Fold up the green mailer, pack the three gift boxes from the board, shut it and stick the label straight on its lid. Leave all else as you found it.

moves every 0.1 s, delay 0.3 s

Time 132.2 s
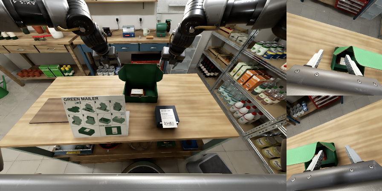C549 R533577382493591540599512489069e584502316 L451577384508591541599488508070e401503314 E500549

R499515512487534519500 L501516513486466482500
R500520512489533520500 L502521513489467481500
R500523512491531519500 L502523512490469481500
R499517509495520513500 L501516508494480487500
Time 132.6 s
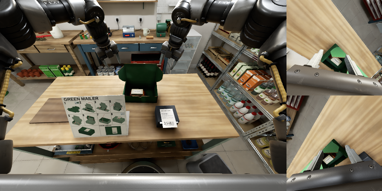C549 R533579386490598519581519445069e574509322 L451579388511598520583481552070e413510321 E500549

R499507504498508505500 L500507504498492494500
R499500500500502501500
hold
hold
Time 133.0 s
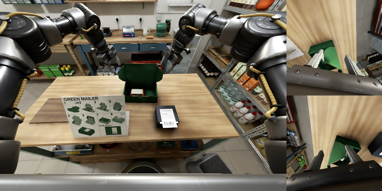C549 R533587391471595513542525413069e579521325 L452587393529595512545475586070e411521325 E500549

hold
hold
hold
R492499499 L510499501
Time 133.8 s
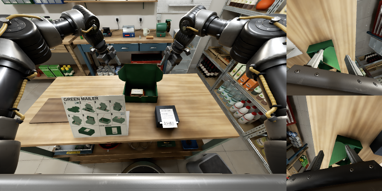C549 R531588392470594514538525411069e579522326 L453588393531594513542474587070e411522325 E500549

R486500495 L512500494
R486500495 L513500494
R485500496 L515500495
R483500498 L518500497
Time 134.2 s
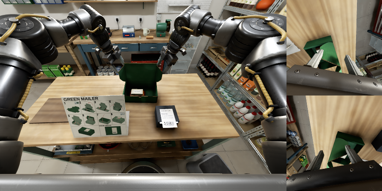C549 R525588391470594514538525411069e576522326 L460588393531594512543475587070e415522326 E500549

R483501498500501501488 L517500498501500500488
R489503495502501500500 L510503495503500500500
R496506491505500500481 L503506490505500500480
R501508487506500500500 L498509486506500499500
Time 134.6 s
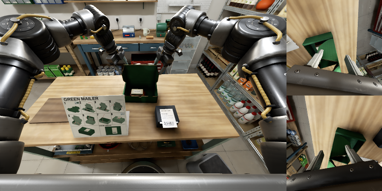C549 R520588389470594514539525411069e573522327 L465588391531594512543475587070e417522327 E500549

R501511484506500500500 L498510484506500499500
R501511484506500501500e526505496 L498511484505500499500
R501512486505500501496 L499512486505500500496
R502512487506500500500 L498513487506500500500
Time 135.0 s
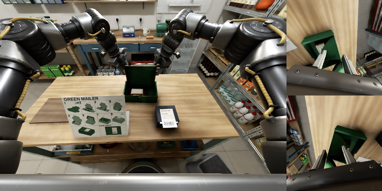C549 R517590386470593519538530413050e578524327 L468590388531593518543469585050e410524326 E500549

R501513488508500500496 L499513488508500499496
R500513489509500500500 L499513489508500499500
R500512491508500500500 L499512491508500500500e485507495
R500508495505500500500 L500508495505500500500
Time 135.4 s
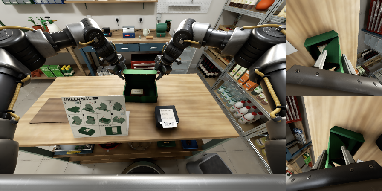C549 R517594381470592526538537415046e587526325 L467594382531592525543463583047e399528324 E500549

R500505498502500500500 L500505498502500500500
hold
hold
R500501500
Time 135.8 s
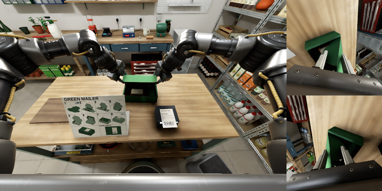C549 R517599377470588537538547420043e593530324 L467599378532588536542453578044e393531322 E500549

hold
hold
R499507495504500500495 L499507496505501500495
R499513490508500500489 L498513491509501500489
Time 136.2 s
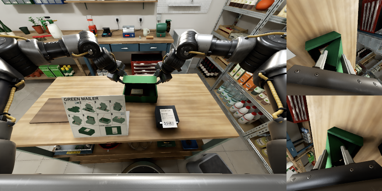C549 R517599376470588538538547421043e593530324 L467599378532588536542453577043e393532322 E500549

R499517488510500499500 L497517489510500499500
R500517490510501499500 L497515490510500499500
R500517492509500500500 L498516492508500500500
R502514494507500500511 L497514494507500500511
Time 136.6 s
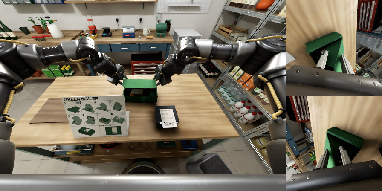C549 R517603373470585544538553424033e594532324 L466603375532584543543447573034e390534321 E500549

R513505497 L488505498
R524496499499500500500 L476496501500500500500
R529488500497500500500 L471488502497500500500
R529483501497501500490 L473485503496501500522e483487487
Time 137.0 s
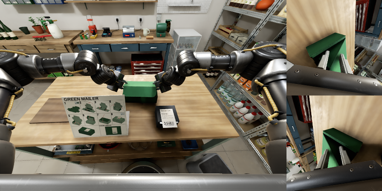C549 R518608370471579554538562431033e597537324 L465609372532579552543438566035e385540319 E500549

R527469501499504500500 L482484508496507504500
R525456500500507500500e514466485 L490486514497513508500
R520444500501509500500 L496489520497517509500
R513440499501511500500 L500493525497518510500
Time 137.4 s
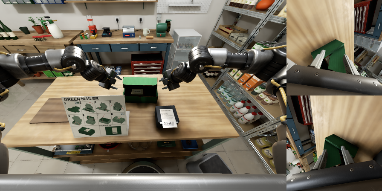C549 R530603371471580552537560429040e606535319 L454604374533581549544441568065e377538314 E500549

R497440499502514501500e480454494 L509500532497523514500
R481447500502517500500e459444498 L519507539498529518500
R463463501503518500500e435442502 L530516540500531519500
R449479501503517500500e417446501 L536524539502530519500
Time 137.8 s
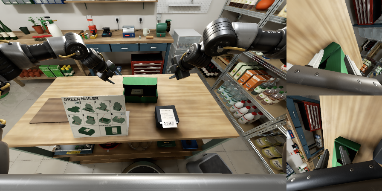C549 R537580370478579557526561425034e610520314 L453600383532587537567452556066e382532316 E500549

R442495501502514499500e413465503 L538528534504524515500
R440506500502512499500e415483504 L538528529505519512500
R442517500502510500500e419495502 L534528522505516510500
R449524500501508500500e428505501 L531526516505514508500
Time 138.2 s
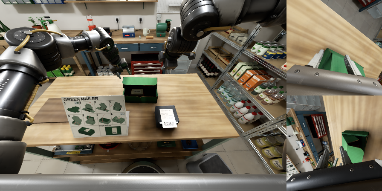C549 R520567370493577563508564423034e586498313 L465607398521594525594473521066e414529328 E500549

R468518500501504500500 L520516509503509505500
R487508499 L509507504
L502502501501500501500
R500499499500500500500
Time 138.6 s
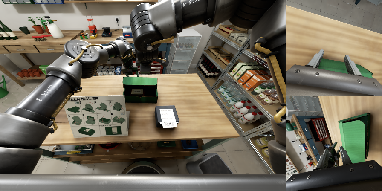C549 R498574371502576565498565424034e553495314 L479618407515595526599485498066e443539330 E500549

hold
hold
hold
R501500500
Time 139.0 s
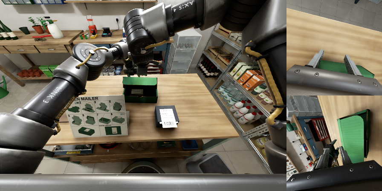C549 R496575371502576565498566424034e548496315 L480619407514595527599486496066e447541330 E500549

hold
R502500500
hold
R501501500
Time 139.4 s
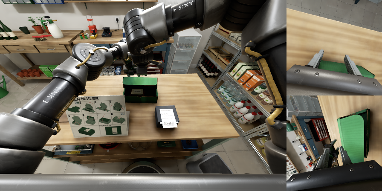C549 R496575371502576565498565424034e548496315 L480619407514595527599486497066e448541330 E500549

hold
hold
hold
R499512491 L507502494
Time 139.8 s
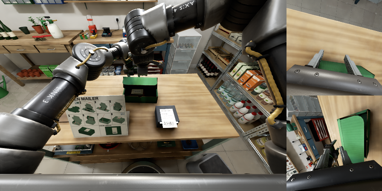C549 R497575371502576565498565424034e549496315 L480619407514595527599486497066e448541330 E500549

R499524483 L514505489
R499530481 L516506487
R500527484500501500500 L514505488500501500500
R500526488 L512504489
R500524491 L509502491
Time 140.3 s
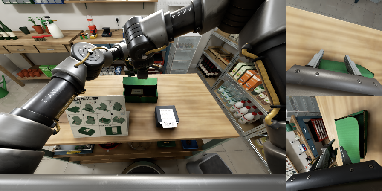C549 R497579368502576565498565424034e547498316 L481619406514595527599486497066e447541330 E500549

R500522494e492511504 L506501493
R500520497e493510504 L504501494
R500519501e495512505
R500518505e497514506
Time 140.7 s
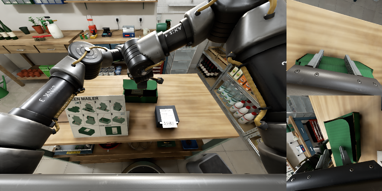C549 R497591362503575566497566425034e544504319 L488621401514595527599486496066e446540330 E500549

R501518509e499514506
R501518511
R500518507
R500518501500500500510
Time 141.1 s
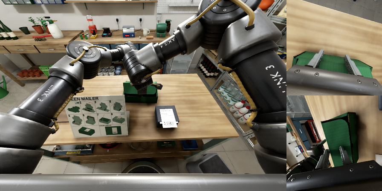C549 R496599362503576565497565424034e542509321 L488622399514595527599486496066e445539330 E500549

R500518498499500500500
R500517497497500500500
R500511493490500501500
R500505488483500501504 L501501499
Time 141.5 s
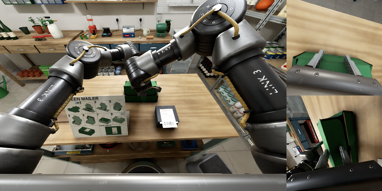C549 R496606364503576565497565424036e541514323 L488621400514595527599486496066e445539330 E500549

R500504488480500501500
R500505490479500501500
R500507492480500501500e510504503
R499510493482500501500
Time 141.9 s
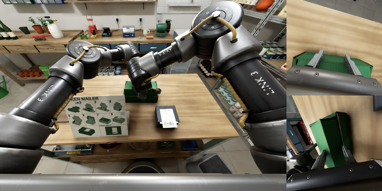C549 R497610361502582558497558418050e544517324 L489622399514595527599486496066e445539330 E500549

R500516495489500500500
R500520497495500500500
R500516498
R500509499
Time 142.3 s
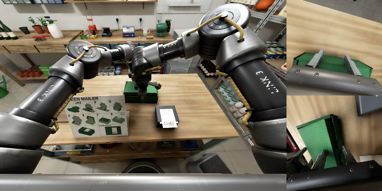C549 R496613357501595530497530405050e548518325 L489622399514595527599486496066e445539330 E500549

R500505499
R500505500
hold
R500503500
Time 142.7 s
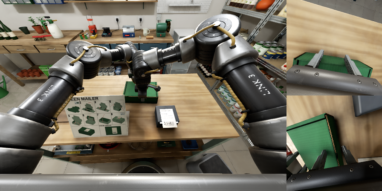C549 R496619356501597526497526404050e548523327 L489622399514595527599486496066e445539330 E500549

hold
hold
hold
hold
L499501501
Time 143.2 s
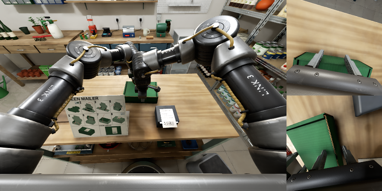C549 R496619356501596527497527404050e548523327 L489621399514595527599486496066e445539330 E500549

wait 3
R501483500 L499485508
R503464500 L498469514
R510456500 L492458511
R516464497501499501492e520472492 L486458502500500500467
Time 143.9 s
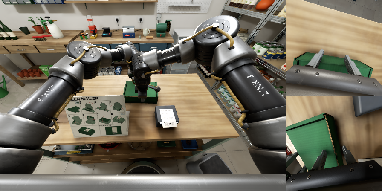C549 R496619356501596526497526404050e548523327 L488621400514595527599486496066e445540330 E500549

R513476492509491503500 L482471496500500501500
R506488486518482507500 L483488490499500503500
R502493480523476511500 L484497487498500504500
R501493476524474514500 L486497486498500504500
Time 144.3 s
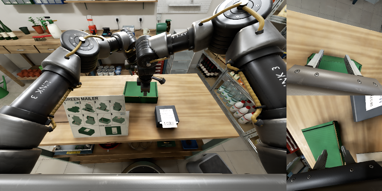C549 R501603356499596528498528404042e553513324 L484605403514595527599486496061e446532329 E500549

R500493473523473516500 L487498485498501504500
R498493472521474518500 L486498485498501504500
R498493475517477518500 L487498488498500504500
R500494479514480517500 L490499490498500503500
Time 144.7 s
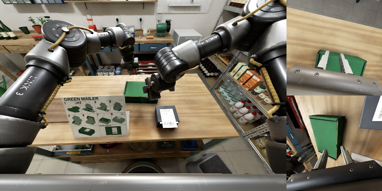C549 R502600347471580552521559422042e570510323 L478603398510596525600491496033e439526329 E500549

R501494480512482517500 L491498490498500503500
R501493479510481518500 L490498489498500503500
R500492476510480520500 L488497488499500503500
R501492483509484517500 L490498490499500502500
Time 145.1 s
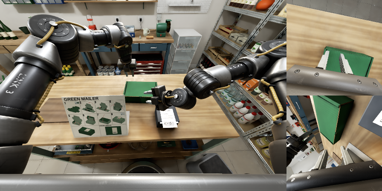C549 R501597336437556554525580446042e600535322 L473603393505597523600496496033e434523328 E500549

R501496492505492510500
R499499499502497504500
hold
hold
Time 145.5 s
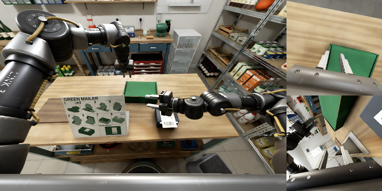C549 R501595329417535543517590460042e624569305 L469602389501598522600500496033e429521327 E500549

hold
hold
hold
hold
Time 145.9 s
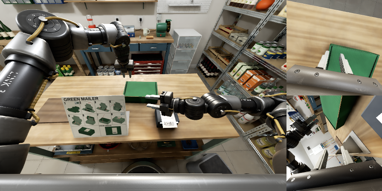C549 R501594328414531541515591462042e626571302 L469602389501598521600500496033e430520327 E500549

R498500500
hold
hold
hold
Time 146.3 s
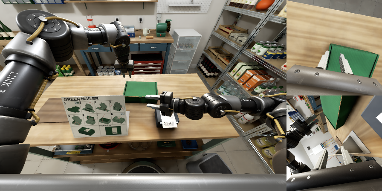C549 R501594328414531541515591462042e626571302 L469602389501598521600500496033e430521327 E500549

B497500495
B490500482
R501499499 B480501465
B472501449
L504496495501501501500 B466502440
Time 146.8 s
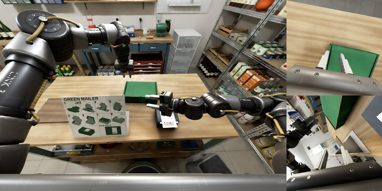C549 R501595328414531541515591462042e626571302 L469602389501598521600499496033e430520327 E500549

R502499497 L503498498 B463502434
B463502434
B467502442
B473501452
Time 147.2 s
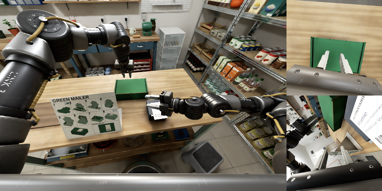C549 R501594328414531541515591462042e625571302 L469602389501598521600500495033e430520327 E500549

L498501501 B481501467
R498501502 L497501501 B490500484
R497501503 L496502502
hold
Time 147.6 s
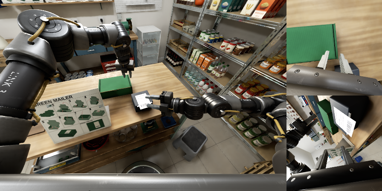C549 R501594329414531541515591463042e625571303 L469602389501598521600500495033e430521328 E500549

hold
L501499499
hold
hold
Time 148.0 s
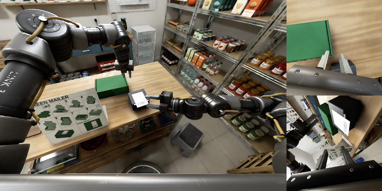C549 R501594329414531541515591462042e625571303 L468602389501598521600500495033e430521327 E500549

hold
hold
hold
hold
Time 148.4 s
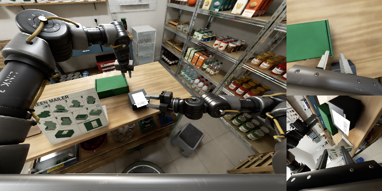C549 R501594329414531541515591462042e625571303 L469602389501598521600500495033e429520328 E500549

R501514498
R502529498
R503536498
R503532499
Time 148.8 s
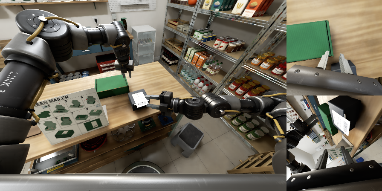C549 R501594328414531541515591462042e625571303 L469602389501598521600500495033e430520327 E500549

R502521499
R500510499
hold
hold
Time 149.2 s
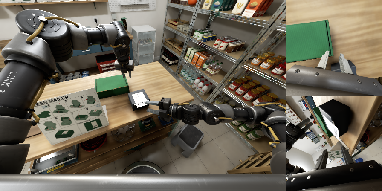C549 R502607328414531541515591462042e626582297 L469602389501598521600500495033e430520327 E500549

hold
hold
hold
hold
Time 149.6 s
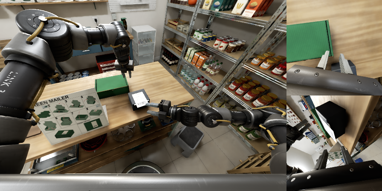C549 R502610328414531541515591462042e626585296 L469602389501598521600500495033e430520327 E500549

R501499499
hold
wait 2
R496508512
R492515524
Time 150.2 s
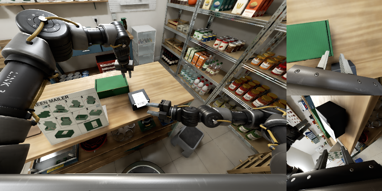C549 R502609327414531541515591462042e626584296 L469602389501598521600500495033e430520327 E500549

R490513527e487502512
R492507524e489498512
R493502519e491496511
R495501514500501500460
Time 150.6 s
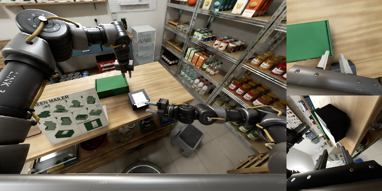C549 R500613334414531541515591462042e624586297 L469602389501598521600500495033e430520327 E500549

R496499508500500500460
R499499503500500500460
R500499501500500500468
hold
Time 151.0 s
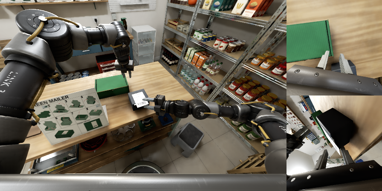C549 R498614341414531541515591462042e620585302 L469602389501598521600500495033e430520327 E500549

hold
hold
hold
hold
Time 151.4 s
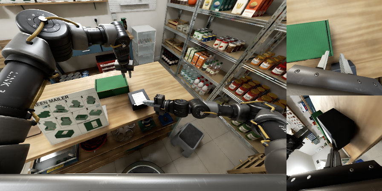C549 R497614342414531541515591462000e619585302 L469602389501598521600500495033e430520327 E500549

hold
R498494503494500497500
R497488506489500495500
R496483509488501495500
R495483509489501496500
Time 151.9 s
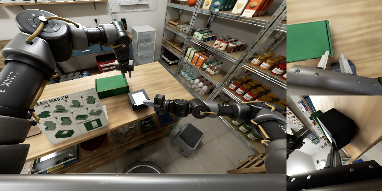C549 R497614341414531541515591462000e619584302 L469602389501598521600500495033e430520327 E500549

R497482507491500496500
R498482506493500497500
R498480505495500498500
R498478504
